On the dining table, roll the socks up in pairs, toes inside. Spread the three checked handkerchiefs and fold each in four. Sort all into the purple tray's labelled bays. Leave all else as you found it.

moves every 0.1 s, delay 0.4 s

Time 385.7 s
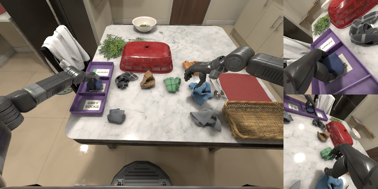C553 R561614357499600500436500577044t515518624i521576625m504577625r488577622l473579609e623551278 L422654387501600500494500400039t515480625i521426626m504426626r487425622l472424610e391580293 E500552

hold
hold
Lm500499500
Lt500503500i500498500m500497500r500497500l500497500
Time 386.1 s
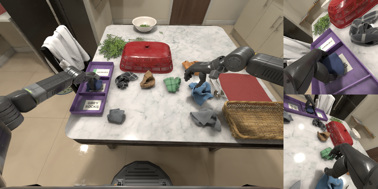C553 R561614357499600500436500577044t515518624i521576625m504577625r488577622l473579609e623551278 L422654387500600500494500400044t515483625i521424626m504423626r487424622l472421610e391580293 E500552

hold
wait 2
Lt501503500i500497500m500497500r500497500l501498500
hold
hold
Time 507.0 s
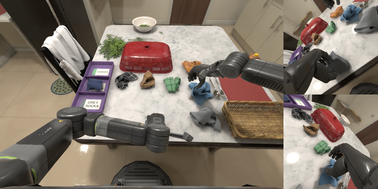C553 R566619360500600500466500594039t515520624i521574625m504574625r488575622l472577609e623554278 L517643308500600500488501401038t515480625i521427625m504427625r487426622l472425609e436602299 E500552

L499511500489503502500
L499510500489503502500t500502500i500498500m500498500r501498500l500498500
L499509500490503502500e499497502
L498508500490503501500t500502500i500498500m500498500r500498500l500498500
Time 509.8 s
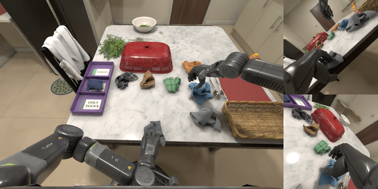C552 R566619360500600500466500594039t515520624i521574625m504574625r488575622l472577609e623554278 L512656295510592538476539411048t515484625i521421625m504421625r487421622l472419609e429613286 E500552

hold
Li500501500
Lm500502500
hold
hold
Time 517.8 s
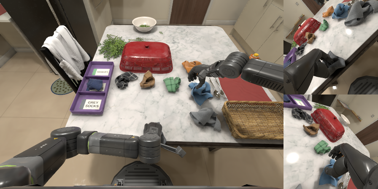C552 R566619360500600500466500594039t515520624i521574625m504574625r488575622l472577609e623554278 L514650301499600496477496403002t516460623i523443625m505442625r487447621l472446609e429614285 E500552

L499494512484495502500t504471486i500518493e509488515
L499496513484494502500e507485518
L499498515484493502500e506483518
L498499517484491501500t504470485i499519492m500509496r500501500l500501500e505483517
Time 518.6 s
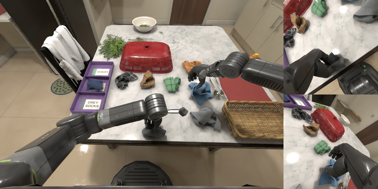C553 R566619360500600500466500594039t515520624i521574625m504574625r488575622l472577609e623554278 L514645310497586450495450414001t515460624i521443625m504443625r487448621l472446609e437605296 E500552

L496502513495491499500e498492507
L495502513496492499500
L495503511498493500500
L496502510501493501500
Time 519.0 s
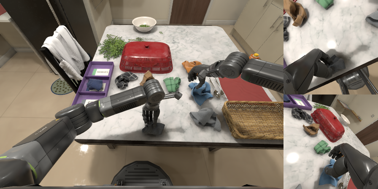C553 R566619360500600500466500594039t515520624i521574625m504574625r488575622l472577609e623554278 L513645316504578437504437422001t515460624i521444625m503444625r487449621l472447609e437600300 E500552

L496502508503493501500
L496502507503494500500
L497501504
hold
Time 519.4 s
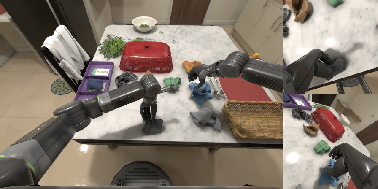C553 R566619360500600500466500594039t515520624i521574625m504574625r488575622l472577609e623554278 L512646321512575435514434426001t514460624i521444625m503444625r487449621l472447609e437598302 E500552

hold
hold
hold
hold
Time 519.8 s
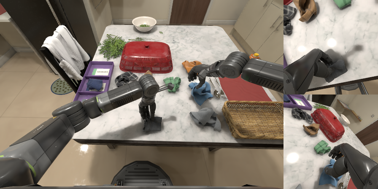C553 R566619360500600500466500594039t515520624i521574625m504574625r488575622l472577609e623554278 L511647324516576437518436426001t514460624i521444625m503444625r487449621l472447609e436598302 E500552

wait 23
L499501501
L499502503
L498503503
L498502503501500501500
L499501501507500502500t504477490i499513495m501506498r500498500l500499500
L500500500514500504500t502493497i499505498m501501499r500495500l500495500
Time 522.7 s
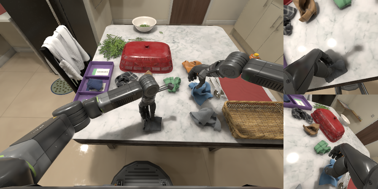C553 R566619360500600500466500594039t515520624i521574625m504574625r488575622l472577609e623554278 L511648324515577437518436426001t514460624i521444625m503444625r487449621l472447609e436598302 E500552

L499500498518500504500t501504501i500498500m501497501r500492500l500493500
L499500498519500504500t501504501m501499501
L500501498518500504500t501509500i500494500m500495500r500493500l500494500
L500501498516500504500t500505500i499497500m500498500r500498500l500497500
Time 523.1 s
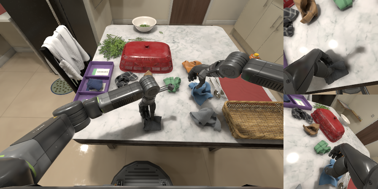C553 R566619360500600500466500594039t515520624i521574625m504574625r488575622l472577609e623554278 L511649326514581442519441422002t514460624i522443625m503443625r487448621l472446609e436598302 E500552

L500501498515500504500t500509500i500494500m500494500r500494500l500493500
L499501498515500504500t500503500i500498500m500498500r500497500l500496500
L499500498514500503500t500507500i500495500m500494500r501493500l500493500e503499501
L499499499511500503500t500503500i500498500m500498500r501498500l500497500
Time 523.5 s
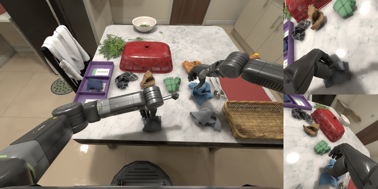C553 R566619360500600500466500594039t515520624i521574625m504574625r488575622l472577609e623554278 L511650326508594468522467408014t515468624i521438625m504439625r487439621l472438609e435599301 E500552

L499499500510500503500t500507500i500495500m500494500r500495500l500494500
L499499499509500502500t501504500i500498500m500498500r500498500l500498500
L500499499510500502500t501507500i500495500m500495500r500495500l501495500
L499499499510500503500t501504500i500497500m500498500r500497500l501498500
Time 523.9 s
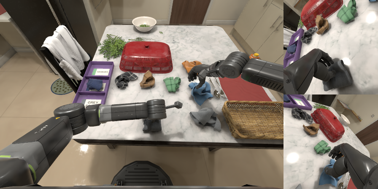C553 R566619360500600500466500594039t515520624i521574625m504574625r488575622l472577609e623554278 L510651327503599487524486404025t515474624i521434625m504434626r488433621l472431609e436599301 E500552

L499498498513500503500t500506500i500496500m500496500r500496500l500496500
L499497497517500504500i500497500r500497500
L500496496518500505500t500505500i500497500m500497500r500497500l500497500
L501495496517500504500t500503500e513500500
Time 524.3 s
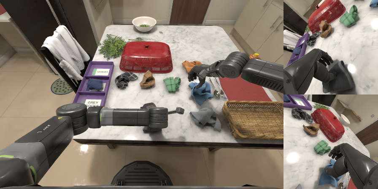C553 R566619360500600500466500594039t515520624i521574625m504574625r488575622l472577609e623554278 L510651327499600501524501403036t515480624i521429625m504429626r488429621l473426610e437600301 E500552

L500497497512500503500
L499498499505500501500t500501500
Lt501500500
hold
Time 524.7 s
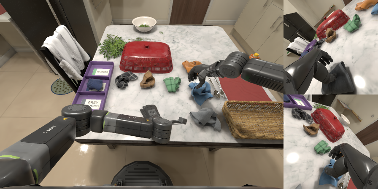C553 R566619360500600500466500594039t515520624i521574625m504574625r488575622l472577609e623554278 L510649327494597524523525406043t515484624i521426626m504426626r488425621l473423610e441601300 E500552

Lt500499500
Lt500500501i500499500m500499500r500499500l500499500
L499496499497500499500
L499492499493500498500t500501500i500498500m500498500r500498500l500498500
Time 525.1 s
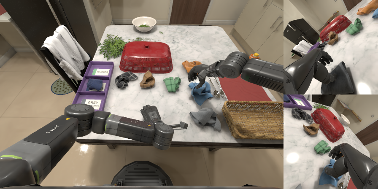C553 R566619360500600500466500594039t515520624i521574625m504574625r488575622l472577609e623554278 L510649327493596529523529407043t515484624i521425626m504425626r488425621l473423610e441600300 E500552

L499489499490500497500t500502500
L499490499489500497500t500501500
L499491498491501498500t500503500i500496500m500496500r500496500l500496500
L499493497494501499500t500500499i500499500m500499500r500499500l500499500
L499493496497501499500t500505500i500494500m500494500r500494500l500494500
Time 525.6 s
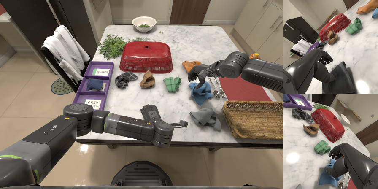C553 R566619360500600500466500594039t515520624i521574625m504574625r488575622l472577609e623554278 L510647327494597522523523405044t515483625i521424626m504424626r488423621l473421610e440600301 E500552

L499494495497501499500t500501500i500499500m500499500r500499500l500499500
L500494494497502499500t500506501i500495500m500495500r500495500l500495499
L500495493497502499500t500501500i500499500m500500499r500499500l500498500
L500495493497502499500t500506500i500494500m500494500r500494500l500494499e500497502
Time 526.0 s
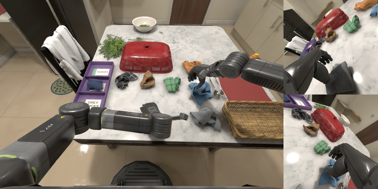C553 R566619360500600500466500594039t515520624i521574625m504574625r488575622l472577609e623554278 L510644326497599511523512403049t515485624i521421626m504421626r488421621l473419610e438599301 E500552

L500496493497501500500t500501500i500499500m500499500r500499500l500497500
L500496494497501500500t500506500i500494500m500493500r500494500l501499500
L500497493497502499500t500501500i500499500m500498500r500499500l501500500
L500498494497502499500t500506500i500494500m500494500r500494500l500495498
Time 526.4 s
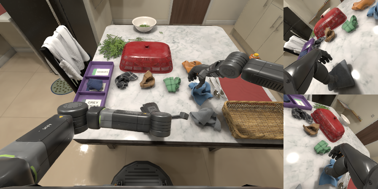C553 R566619360500600500466500594039t515520624i521574625m504574625r488575622l472577609e623554278 L511642324499600507521507402057t515490625i521417626m504417626r487417622l472414609e437599302 E500552

L500498495497502499500t500503500i500498500m500498500r500498500l499497499
L500498496t500507500i500493500m500494500r500493500l499494498
L499499497t500504500i500497500m500498500r500498500l500499500
L499500497t500507500i500493500m500493500r500493500l500495498
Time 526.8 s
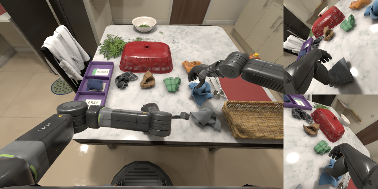C553 R566619360500600500466500594039t515520624i521574625m504574625r488575622l472577609e623554278 L511641321499600503518503402066t515494625i521412626m504412625r487412622l473411609e437598302 E500552

L500500497t500504500i500496500m500497500r500497500l500498499
L500501497t500506500i500493500m500492500r500492500l500494497
L500501497m500497500r500497500l500497499
L499502497t500506499i500495499m500492500r500493500l500494497
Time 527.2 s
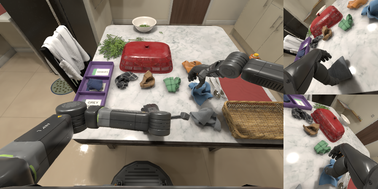C553 R566619360500600500466500594039t515520624i521574625m504574625r488575622l472577609e623554278 L511641320500600500517500401078t515500625i521406626m504407626r487406622l472405607e437598302 E500552

L499502498t500505499i500496499m500493500r500494500l500495497
hold
Ll500498499
hold
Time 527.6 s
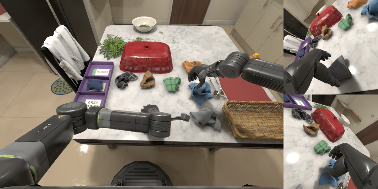C553 R566619360500600500466500594039t515520624i521574625m504574625r488575622l472577609e623554278 L512642319500600500517500401093t515507624i521398626m504400626r487400622l472400605e437599301 E500552

hold
L499506499
L498512499
L498515499
L498515499
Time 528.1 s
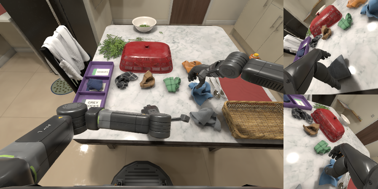C553 R566619360500600500466500594039t515520624i521574625m504574625r488575622l472577609e623554278 L512642319500600500517500401096t515512623i521396625m504394626r487394622l472396603e437599301 E500552

L499516499e500503497
L499517499e501503498
L500515499
L500511499
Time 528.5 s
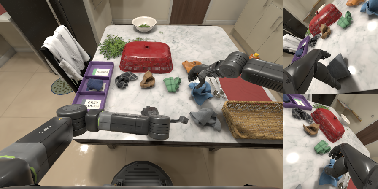C553 R566619360500600500466500594039t515520624i521574625m504574625r488575622l472577609e623554278 L511647319500600500517500401096t515512623i521396625m504394626r487394622l472396602e436601300 E500552

L499505499
L499501499
hold
Lt500498500i500501500m500503499r500502500l500502501
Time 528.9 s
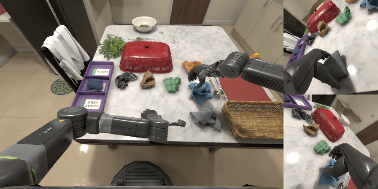C553 R566619360500600500466500594039t515520624i521574625m504574625r488575622l472577609e623554278 L511654318500600500517500401096t515512623i521396625m504394626r487394622l472396602e436603298 E500552

Lt500495502i500502501m500501500
Lt500498501m500501500l500501500
Lt500497501i500497499m500501500r500503500l500502501
Lt500493502i500501500m500503500
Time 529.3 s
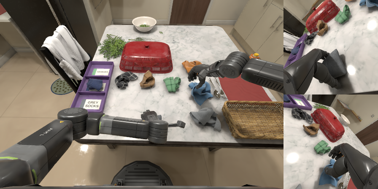C553 R566619360500600500466500594039t515520624i521574625m504574625r488575622l472577609e623554278 L511655318500600500517500401096t515512623i521396625m504394626r487394622l472396602e436603298 E500552

Lt500499500m500501500r500501500l500499500
Lt500499500r500504500l500502501
Lt500496501i500503501m500501500
Lt500499500i500502500m500505500l500501500
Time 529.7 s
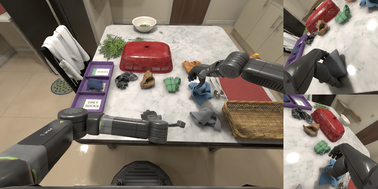C553 R566619360500600500466500594039t515520624i521574625m504574625r488575622l472577609e623554278 L511655318500600500517500401094t515506625i521398625m504396625r487398622l472399604e436603298 E500552

Ll500499500
Lt500501500i500499500m501500500l500501501
Lt500493501i500503500m500501500
Lt500501500i500500499l500499500
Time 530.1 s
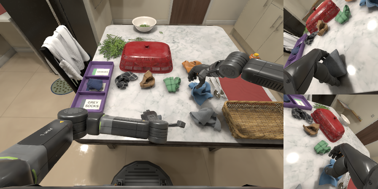C553 R566619360500600500466500594039t515520624i521574625m504574625r488575622l472577609e623554278 L511655318500600500517500401088t515503626i521402626m504399625r487401622l472401605e436603298 E500552

Lt500496500i500502500m500503500l500501500
Lt500492501i500503501m500504500
Lt501488501i500506501m500504500
Lt500506498i500499499m500502500r500501500l500499500
